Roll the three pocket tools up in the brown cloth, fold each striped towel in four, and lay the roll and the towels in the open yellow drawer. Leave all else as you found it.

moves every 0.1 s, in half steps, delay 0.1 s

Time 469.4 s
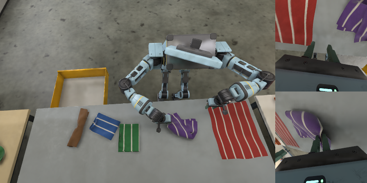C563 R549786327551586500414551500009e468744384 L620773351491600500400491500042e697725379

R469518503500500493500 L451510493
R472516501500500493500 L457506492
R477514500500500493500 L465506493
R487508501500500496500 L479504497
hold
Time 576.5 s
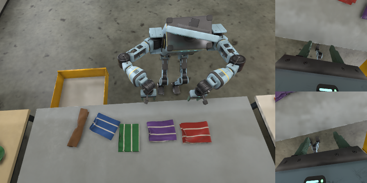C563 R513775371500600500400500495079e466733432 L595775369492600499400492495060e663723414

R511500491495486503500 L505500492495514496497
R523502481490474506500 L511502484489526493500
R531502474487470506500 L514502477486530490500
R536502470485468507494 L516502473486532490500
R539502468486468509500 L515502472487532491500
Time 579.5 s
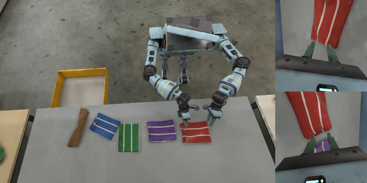C563 R581777322519580443504442419040e513736406 L618777324486580442497558581041e676730415

hold
hold
R506514487501498497500 L495514484499502503500
R512528471501496494500 L490528469499504506500
R515540460500496493500 L488540458500504507500
R516540457499496494500 L487540456500504507500
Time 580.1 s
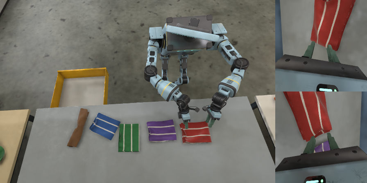C563 R583781318522580444504442418040e518740405 L617781319483580442496558581041e671735413

R514538465500496496500 L488536465499504506500
R510530478500496496500 L492532476499504503500
R504526488 L499526487
R500524493 L499522494
R501518494 L500518496498500501500
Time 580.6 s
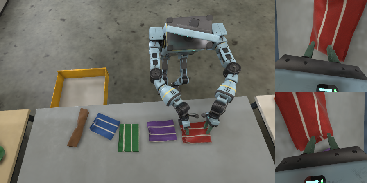C563 R585790311527579445504442419040e526746405 L615790312478579443497558581041e663742411

R501516497 L501518497
R501516497 L501514497
R501514497 L498510497
hold
hold
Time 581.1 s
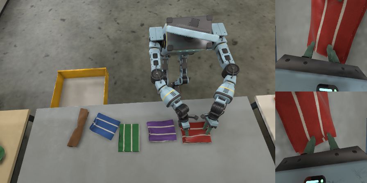C563 R586793310527579445503442419040e528748405 L614793311478579442497558581041e662745411

L500502500
hold
R500502500
hold
hold
L500504500
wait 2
R500504500 L499504498
L499506498
L500508500
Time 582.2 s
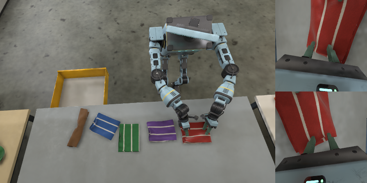C563 R586794310527579445504442419040e528748405 L614793311478579442497559581041e662745411

R500506500
R500506504 L500510504
R500506512 L499510510e512490500
R499504522e465492501 L499508524e528486504
R498506534e453488501 L497508537e542486507
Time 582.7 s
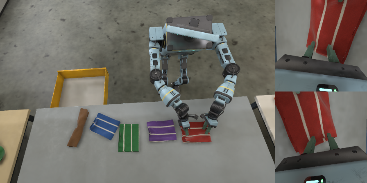C563 R586794313527579444504442419040e524748405 L614794314478578442497559581041e666743412

R497506544 L498510546
R498506549 L498510549
R499506543 L498510546
R499506536 L500510538
R499506522 L501510521
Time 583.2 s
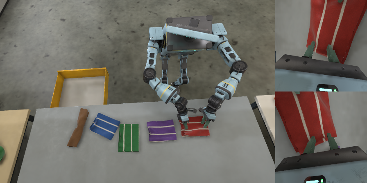C563 R585793324527579444504441419040e512746406 L614794325478578442497559581041e677739414

hold
L499510503
hold
R499506503 L500510504
R499506517 L500508519
R498506534 L499508536
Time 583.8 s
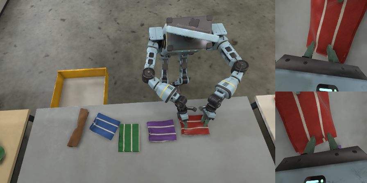C563 R585794326527579444504441419040e510745407 L614794327478578442497559581041e679739415

R499504548 L498508549e528486511
R499504555 L497506556
R498504558e468492509 L497506559
R499504555e470492509 L497506556
R499504555502500499500e475494509 L498506558
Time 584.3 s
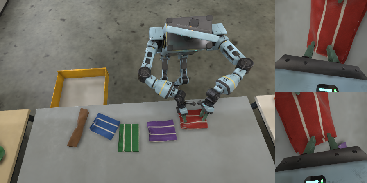C563 R584793339527579444504441419040e501744409 L613794340478578442497559581041e686735418

R498504558 L498506558
R498504558 L498506560
R499504559 L498504560
R498504558 L497504559
R499504555 L497504556
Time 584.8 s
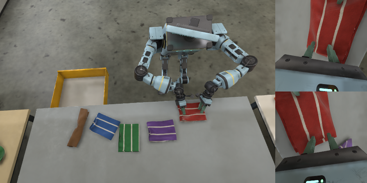C563 R584793355527578444503441419040e495744411 L613794356478578442497559581041e693734421

R499504550 L496504554
R499504548e489494505 L498504549e513494506
R498504542 L498504542e511492507
R498502534 L499504536
R501504521 L499504522
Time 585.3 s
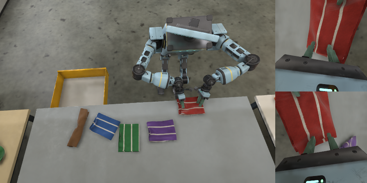C563 R583793367527578444503441419040e492742413 L612794368478578442497559581041e696733423

R500504507
hold
hold
hold
hold
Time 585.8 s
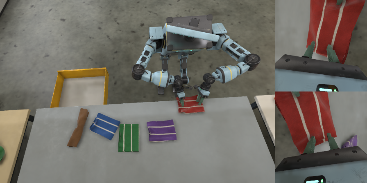C563 R583793369527579444503441419040e492743413 L612794370478579442497559581041e696733423

hold
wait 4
R501504502 L499506503
R501506506 L499506506
R499506510 L500508507
R500506512 L501508509
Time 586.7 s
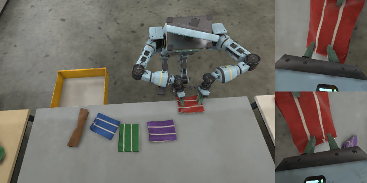C563 R583794370527578444503441419039e491743413 L612794371478578442497559581041e696733423

R500506512 L500506512
R500506514 L500506512
R499506513 L499506510
R499506510 L498506508
L499506506
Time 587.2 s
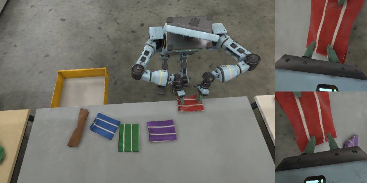C563 R583794373527578444503441419039e491743413 L612794373478578442497559581041e697733424

hold
hold
hold
hold
hold
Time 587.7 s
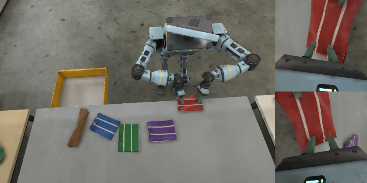C563 R583794373527578444503441419039e491743413 L612794374478578442497559581041e697733424

hold
hold
hold
hold
hold
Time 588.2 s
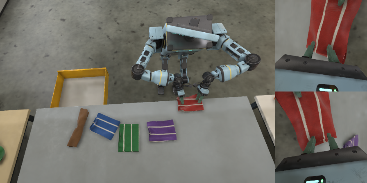C563 R583794373527578444503441419039e491743413 L612794374478578442497559581041e697733424

hold
R498494501498500501504 L501496502498500501503
R499484503496500500508 L500484504496500500507
R499474503493500500500 L501474506493500500500
R499470506490500499508 L501470509490500499508
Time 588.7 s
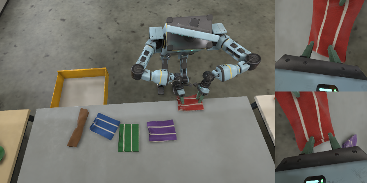C563 R583791374527577442503439421047e490742413 L612791374478577440497561579048e698732424

R498472520483500499500 L500474523483500499500
R499476536477500500508 L500478538478500499507e506494506
R498480553474500500500 L500480552474500500500
R496486561471500499504e503506498 L499484562471500499504
R497500559471500499500 L498498560471500499500
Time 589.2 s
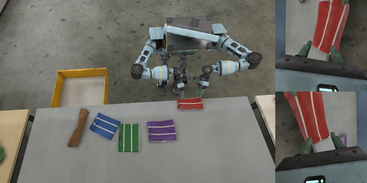C563 R582785384528563427503424435067e490742414 L612785386478563425497576565067e699732425

R497516552472500501500 L497514552473500498503
R497534537472500501500 L499532536473500498500
R499544524474500500500 L500544523473500498500e469554481
R501552509478500499500 L499552510478500499500e474554485
R501554497482498502503 L499552498483500499500e480550491
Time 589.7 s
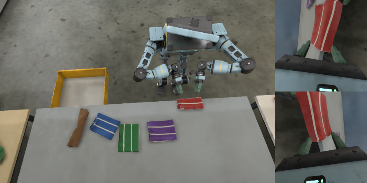C563 R581793393528543414501411455067e495754412 L612794394479543412498590544070e693745421

R500536496 L501536494
R501512497497500499500
R500502500 L500502500
hold
hold
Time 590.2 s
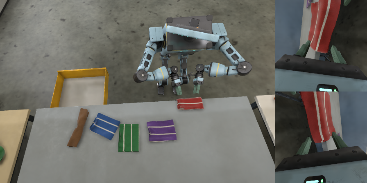C563 R581798392528539413501409459070e495757412 L612798394479540411498591541070e692749421

hold
hold
hold
hold
L500498500
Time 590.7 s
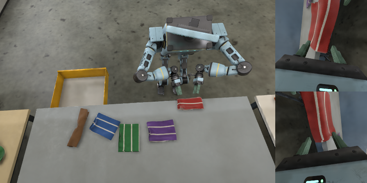C563 R581798392528540413501409459070e495757412 L612798394479540411498591541070e692749421

hold
hold
hold
hold
R500504500500500500508 L502504499500500500508
R500508500500500500516 L502508499500500500517
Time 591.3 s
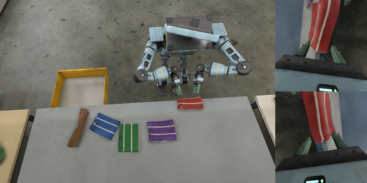C563 R581798392528539413501409459070e495757412 L612798394479540411498591541070e692749421

R502510499 L502510499
R501512497500500500508 L499512498500500500509
R501512497 L501514497
R500512500500500500508e506502499 L502514499500500500509
R502512499 L503512501
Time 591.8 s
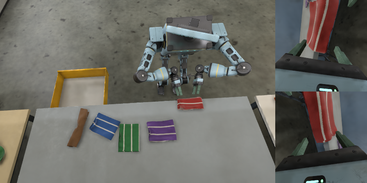C563 R581801392528540413501409459101e496759413 L612801393479540411498591541101e692751421

R501510494 L502510496
R503508482 L502506480
R503508467 L500506467e503490501
R503506460 L499506461e502488499
R503506463500500500503 L498506463e500494500
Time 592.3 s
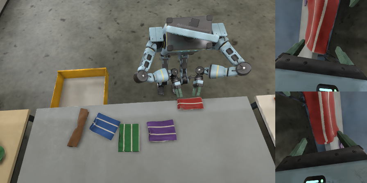C563 R582803387528540413501409459102e496758413 L613803388479540411498591541103e693750421

R500510477 L500510477
R499514491 L500516493
R500520500 L500522500
R501524502 L500522500
R500524500 L500520500e494510499
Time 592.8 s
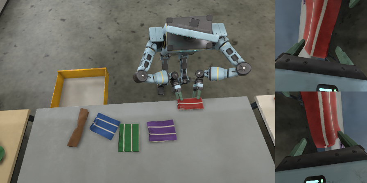C563 R583807383528540413501409459105e496760413 L612807384479540411498591541103e693753421

R500518500 L500518500e493506497
R500510500 L500512500
hold
hold
hold
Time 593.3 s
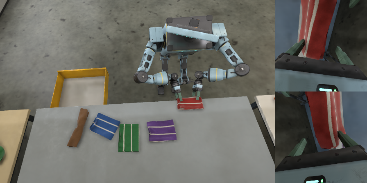C563 R583810383528539412501408460106e496762413 L612810384479540411498591541104e692754421

hold
hold
hold
hold
hold
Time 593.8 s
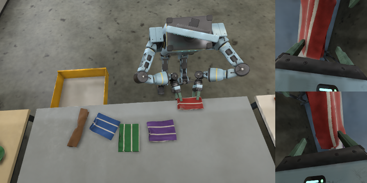C563 R583810383528539412501408460106e496762413 L612810384479540411498591541104e692754421

hold
hold
hold
hold
hold
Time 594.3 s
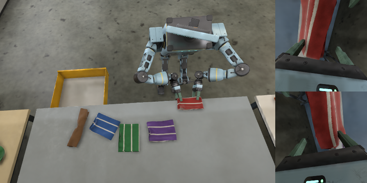C563 R583810383528539412501408460106e496762413 L612810384479540411498591541104e692754421

hold
hold
hold
hold
hold
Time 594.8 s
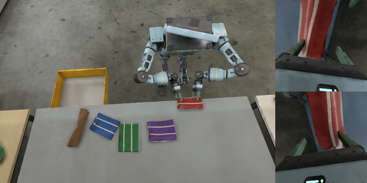C563 R583810383528539412501408460106e496762413 L612810384479540411498591541104e692754421

L500504500
R500506500 L500506500
R501506497 L501506497
R500506493 L500506493
R499506487e501490497 L500504486
R498506482 L502504480
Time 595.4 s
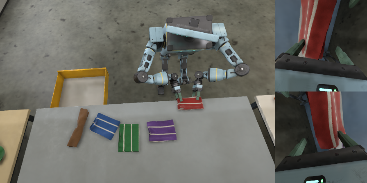C563 R583810382528538412501408460106e496761413 L612810383479539410498592540104e692754421

R499504479 L502506477
R501504478 L502506477
R499506479 L502504480
R499506484 L502504485
R500504488 L503506489
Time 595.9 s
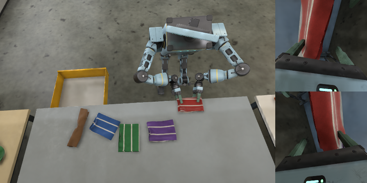C563 R583810377528538412501408460106e496760413 L613810378479539410498592540104e692753421

hold
hold
hold
hold
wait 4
R500498500503500501497 L502498499
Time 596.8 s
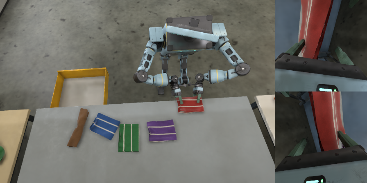C563 R583810376528538412501408460106e496760413 L613810377479539410498592540104e692753421

R500492500503500501496 L501490497502500499497
R500488500 L501484497e502484499
R499482498500500500493 L500480500501500502495e502480499
R500482500500500500500 L500482500
R500484500500500500493 L500486500500500500492
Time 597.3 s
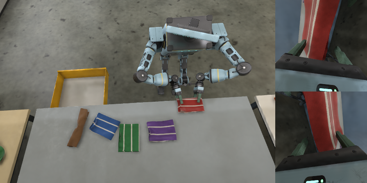C563 R583806376528539412502409460095e495758413 L613807377479539411498591541096e693750421

R499486503 L499486503
R499488503500500500493 L499486503500500500493
R500490504 L499488503
R500490504500500500495 L500490504500500500495
R500490504 L500490504
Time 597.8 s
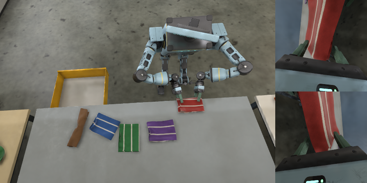C563 R583803377528539413502409460076e495756413 L613803378479539411498591541076e693748421

R499490503500500500495e503490498 L499492503500500500495
R499490503 L499492503
R500492504500500500497 L499492506500500500497
R500492507 L500492507
R501492509500500500497 L498492508500500500497
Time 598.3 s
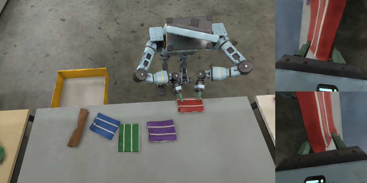C563 R583801378528539413502409460068e495754412 L613801379479540411498591541068e694747421

R501494509 L498494508
R501496509500500500496 L499494510500500500496
R499494510 L499494510
R499494510500500500495 L501494509500500500495
R501494509 L501494509
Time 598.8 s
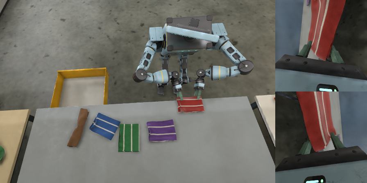C563 R583799381528539413502409460056e494754412 L612799382479540411498591541056e694747421

R500494507500500500493 L500494507500500500494
R500494507 L500494507e496490498
R499494506500500500495 L500494507500500500494
R500492504 L499494506
R501492502500500500494 L499494503500500500494
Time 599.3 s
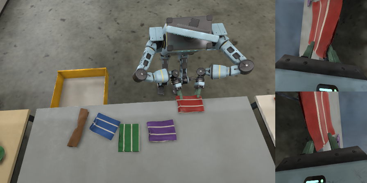C563 R583797383528539413502409459044e494754412 L612798384479540411498591541044e694745421

R501494502 L500492500
R499496503 L500494500
hold
R500498500
hold
hold
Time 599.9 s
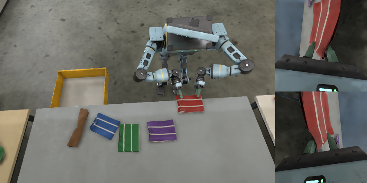C563 R583796383528539413502409459038e494753412 L612797384479540411498591541038e694744421

R501494497 L500492500
R500488496 L501486497
R500486496 L501484494
R500488496e502486499 L501486494
R501488494 L500488493
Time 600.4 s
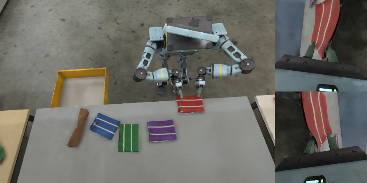C563 R582794382528539413502409460038e494751412 L613794383479540411498591541038e695742422

R501490494 L500490493
L500496493
R500500496 L499498491
R500500493 L501500490
R500500493500500500497 L501500490500500500497
